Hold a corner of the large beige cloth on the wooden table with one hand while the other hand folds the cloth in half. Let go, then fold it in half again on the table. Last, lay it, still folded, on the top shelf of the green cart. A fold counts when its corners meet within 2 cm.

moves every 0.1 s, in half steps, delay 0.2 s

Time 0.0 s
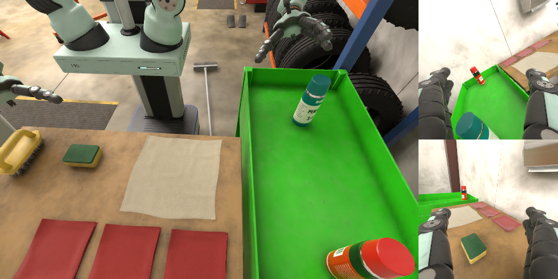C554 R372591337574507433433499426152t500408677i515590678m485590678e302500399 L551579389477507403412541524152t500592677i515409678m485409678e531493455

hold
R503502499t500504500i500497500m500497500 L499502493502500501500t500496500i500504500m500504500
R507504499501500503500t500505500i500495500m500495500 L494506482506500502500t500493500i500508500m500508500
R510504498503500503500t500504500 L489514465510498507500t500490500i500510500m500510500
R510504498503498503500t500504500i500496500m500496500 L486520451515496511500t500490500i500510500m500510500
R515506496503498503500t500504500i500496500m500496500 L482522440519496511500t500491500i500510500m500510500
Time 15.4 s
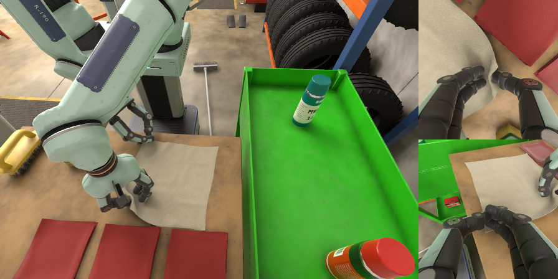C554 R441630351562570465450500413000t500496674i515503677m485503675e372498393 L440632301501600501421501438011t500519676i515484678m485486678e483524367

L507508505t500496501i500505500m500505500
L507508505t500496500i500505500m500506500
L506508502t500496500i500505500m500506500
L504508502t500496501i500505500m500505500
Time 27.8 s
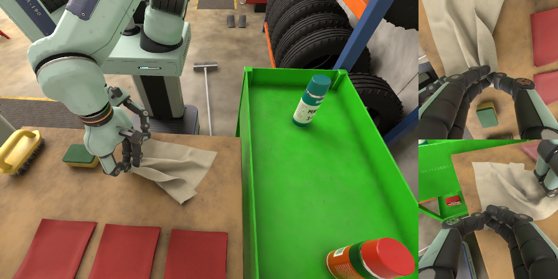C554 R439628351561571466451500413000t500495673i515505677m485505677e369495394 L438616317500600500469500405000t500509676i515496678m485495679e484502380

R499514502t500503499i500497499m500498500 L492516473498534499500
R499516502t500515493i500488494m500490496 L493518471498534499500
Rt500524487i500480490m500483492 L491520470499534502500
L494522469500534500500
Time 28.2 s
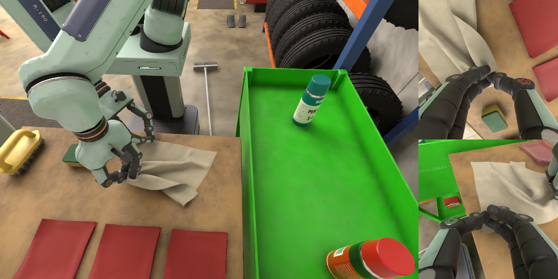C554 R441630350562570465450500413000t500493674i515506677m485504676e372498392 L436620311500600500446500416000t500509676i515496678m485495679e484509375

Rt500521488 L492524468498532499500
L488524471498532499500
Rt500521488m500483492 L490524472499532502500
Ri500482491 L494520478499526502500
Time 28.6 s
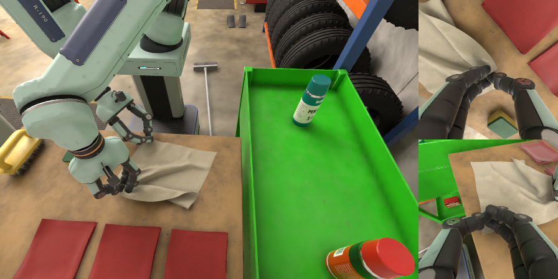C554 R441630350562570465450500413000t500496673i515504676m485503675e372498392 L434625305500600500428501431000t500509676i515496678m485495679e483517370

L496514483500518500500
L498508490498510499500
Rt500521488
hold
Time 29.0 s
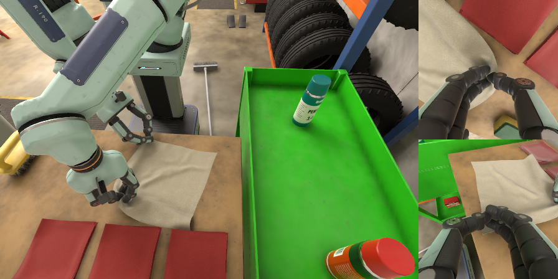C554 R441630350562570465450500413000t500496673i515504676m485503675e372498392 L433628301500600501417500444000t500509676i515496678m485495679e482524366

hold
Rm500482492
hold
hold
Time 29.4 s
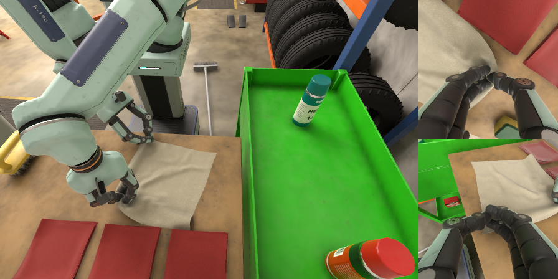C554 R441630350562570465450500413000t500496673i515504676m485503675e372498392 L433629301500600500417500445000t500509676i515496678m485495679e482524366

hold
hold
hold
hold
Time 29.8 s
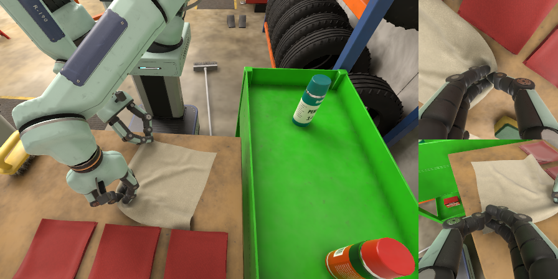C554 R441630350562570465450500413000t500496673i515504676m485503675e372498392 L433629301500600500417500445000t500509676i515496678m485495679e482524366

hold
hold
hold
hold
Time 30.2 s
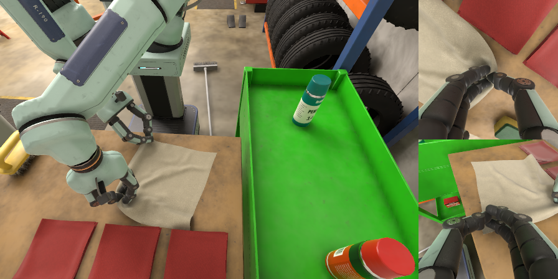C554 R441630350562570465450500413000t500496673i515504676m485503675e372498392 L433629301500600500417500445000t500509676i515496678m485495679e482524366

hold
hold
hold
hold
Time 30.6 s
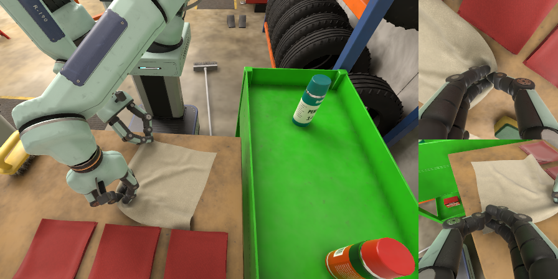C554 R441630350562570465450500413000t500496673i515504676m485503675e372498392 L433629301500600500417500445000t500509676i515496678m485495679e482524366

hold
hold
hold
hold
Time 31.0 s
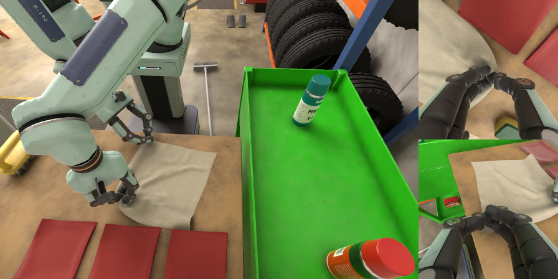C554 R441630350562570465450500413000t500496673i515504676m485503675e372498392 L433629301500600500417500445000t500509676i515496678m485495679e482524366

hold
hold
hold
hold
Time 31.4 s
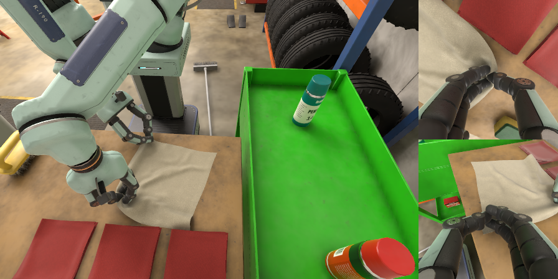C554 R441630350562570465450500413000t500496673i515504676m485503675e372498392 L433629301500600500417500445000t500509676i515496678m485495679e482524366

hold
hold
hold
hold
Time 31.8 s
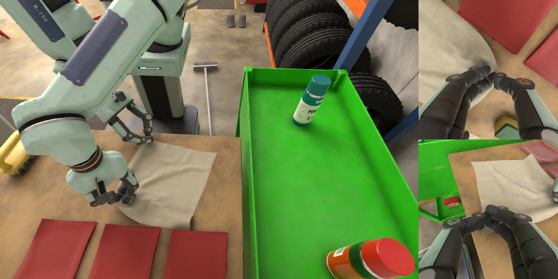C554 R441630350562570465450500413000t500496673i515504676m485503675e372498392 L433629301500600500417500445000t500509676i515496678m485495679e482524366

hold
hold
hold
hold
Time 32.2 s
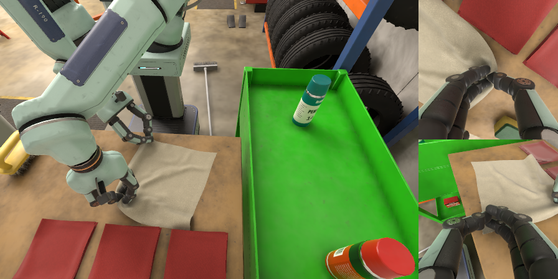C554 R441630350562570465450500413000t500496673i515504676m485503675e372498392 L433629301500600500417500445000t500509676i515496678m485495679e482524366

hold
hold
hold
hold
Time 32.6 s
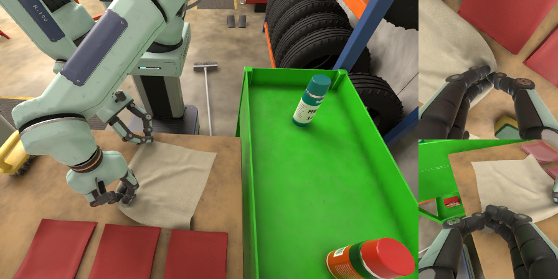C554 R441630350562570465450500413000t500496673i515504676m485503675e372498392 L433629301500600500417500445000t500509676i515496678m485495679e482524366

hold
hold
hold
hold
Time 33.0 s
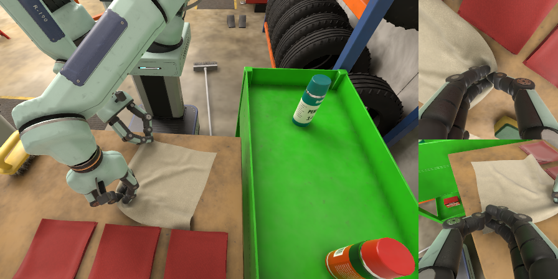C554 R441630350562570465450500413000t500496673i515504676m485503675e372498392 L433629301500600500417500445000t500509676i515496678m485495679e482524366

hold
hold
hold
L498496504497498501500
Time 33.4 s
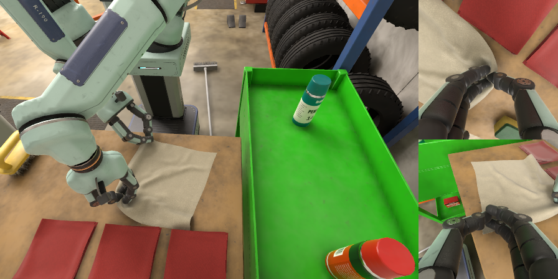C554 R441630350562570465450500413000t500496673i515504676m485503675e372498392 L433629301500600500417500445000t500509676i515496678m485495679e482524366

L500494511494494504500
L500488520487486505500
L502484527484480506500
L502480531482476507500
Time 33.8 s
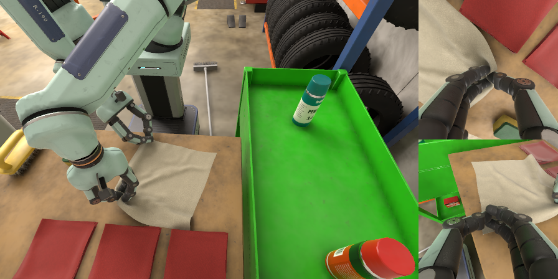C554 R441630350562570465450500413000t500496673i515504676m485503675e372498392 L433628302499600496418497442000t500509676i515496679m485495679e483522367

L504480532483476510500
L504476530485474511500
L509476530487472510500
L509476530489472511500
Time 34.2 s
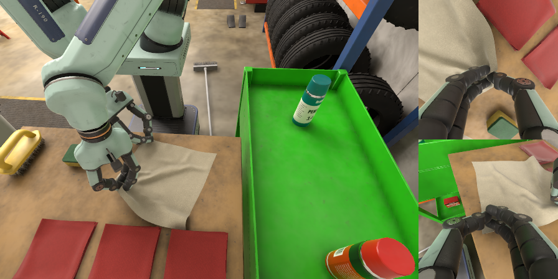C554 R441630350562570465450500413000t500496673i515504676m485503675e372498392 L433623308495598482430484430000t500509676i515496679m485495679e487510375

L509478530491472511500e511456540
L510478528490472513500e508460538
L510480528493472512500e503460538
L510484528493472512500e497462538
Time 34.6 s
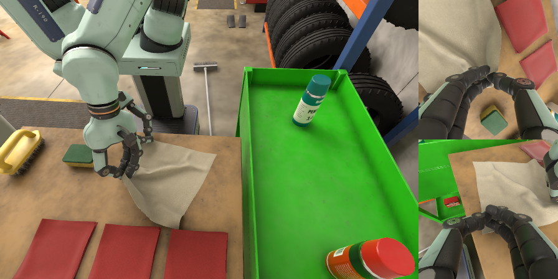C554 R441630350562570465450500413000t500496673i515504676m485503675e372498392 L434618314492596473448472419000t500509676i515495679m485496679e489500384

L508486527493474510500e494466534
L507490520496480509500
L503492512498486506500
hold
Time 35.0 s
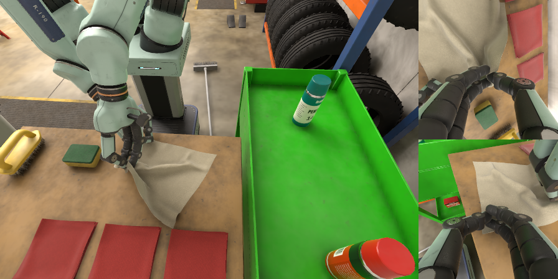C554 R441630350562570465450500413000t500496673i515504676m485503675e372498392 L436614320490593465467464413000t500509676i515495679m485496679e489491392

L501500503
hold
hold
hold
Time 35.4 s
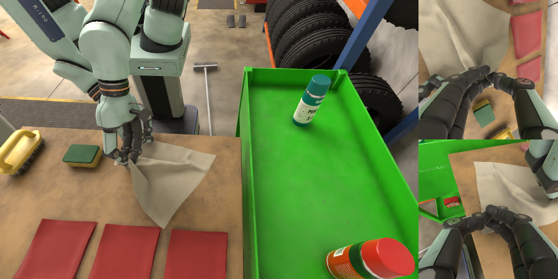C554 R441630350562570465450500413000t500496673i515504676m485503675e372498392 L437614321490593464472463412000t500509676i515495679m485496679e488489394

hold
L501502498
L502502496
hold
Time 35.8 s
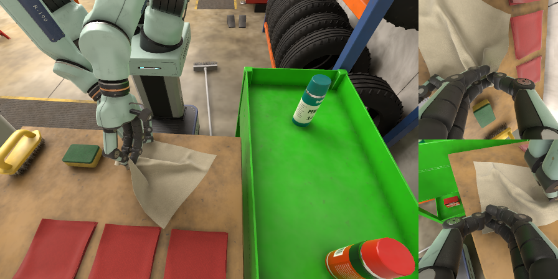C554 R441630350562570465450500413000t500496673i515504676m485503675e372498392 L437614321490593464471463412000t500509676i515495679m485496679e488489394

hold
hold
hold
hold
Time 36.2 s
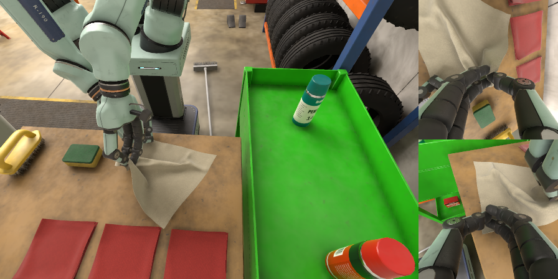C554 R441630350562570465450500413000t500496673i515504676m485503675e372498393 L437614321490593464471463412000t500509676i515495679m485496679e488490394

hold
hold
hold
hold
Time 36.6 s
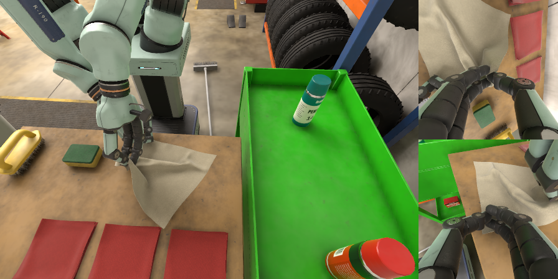C554 R441630350562570465450500413000t500496673i515504676m485503675e372498392 L437614321490593464471463412000t500509676i515495679m485496679e488490394

hold
R499508506 L500502504499494502500
R497502507 L502502510500490504500
R485492511t500521488 L506502518501484509500
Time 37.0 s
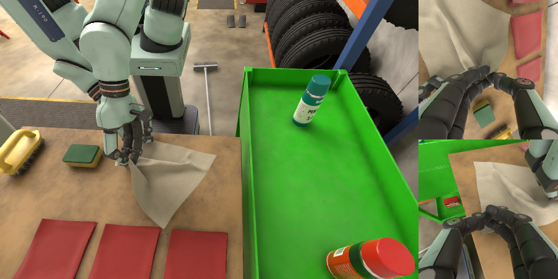C554 R441630350562570465450500413000t500496673i515504676m485503675e372498392 L437614321490593464472463412000t500509676i515495679m485496679e488490394

R469480517 L507504525502476512500
R445470527 L509508530502472512500
R424472535e437464514 L508510532502470510500
R414474537e426466516 L508516532504470511500
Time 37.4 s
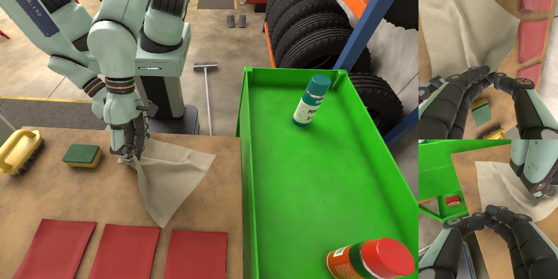C554 R436627353561571465451500413000t500496673i515504677m485503676e369496394 L438615325489592463487462408000t500509676i515495679m485496679e487487396

R414474539e424468520 L506520531506470511500
R415476540t500516491i500486493m500487494e424470524 L508526532507470509500
R421478536t500510494i500490495m500491496 L508528532508470508500
R439484526t500505497i500495497m500496498 L506532531507470503500
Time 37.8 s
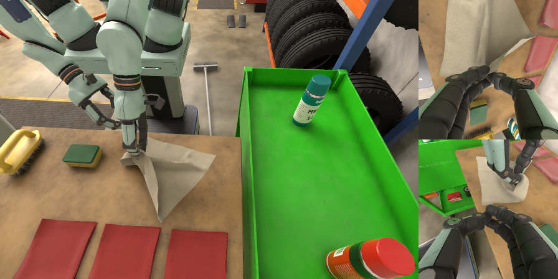C554 R418621361561571465450500413000t500496673i515504677m485503676e355488398 L440618332490593464511465407000t500509676i515495679m485496679e485485398

R462490517t500499500i500499500m500501500 L505532528507468499500
R483496508t500496501i500502501m500504501 L504532526507470494500
Ri500502501 L501532522506472492500
Rt500497501 L502524516503480493500
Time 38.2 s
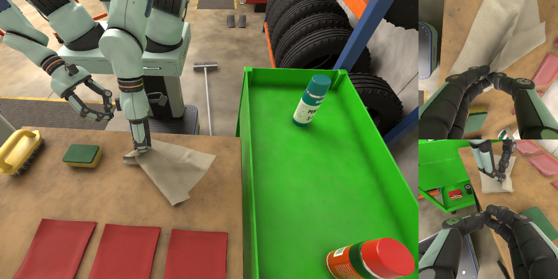C554 R407618366561571465450500413000t500494674i515505677m485505677e344484403 L441625338496594467532470410000t500509676i515495679m485496679e482486395

L502516512502486494500
L501508507
Rt500509496i500493497m500492497
Rt500519490i500485492m500484493
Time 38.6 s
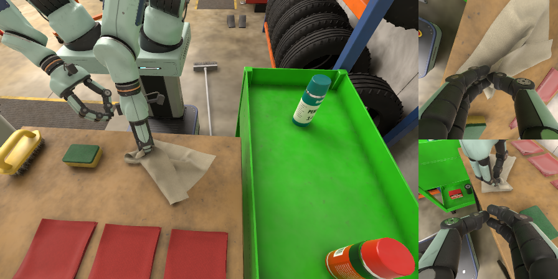C554 R407618366561571465451500413000t500491675i515506678m485507677e343484403 L442629341505595469542470414000t500509676i515495679m485496679e477488391

Rt500521488i500483491m500482492
Rt500514492i500488494m500488494
Rt500508496i500494497m500494497
Rt500502499i500498499m500498499
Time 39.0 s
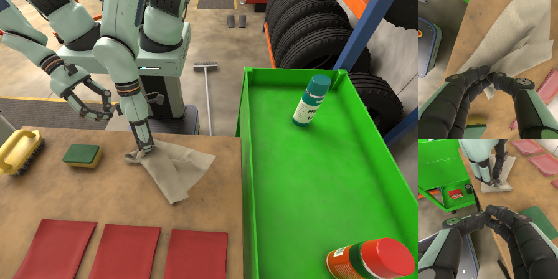C554 R407618366561571465451500413000t500495673i515504676m485504676e343484403 L442630342505595469542470414000t500509676i515495679m485496679e476488391

Rt500496501i500503501m500503501
Rt500496501 L499500502
Ri500502501m500502501
hold
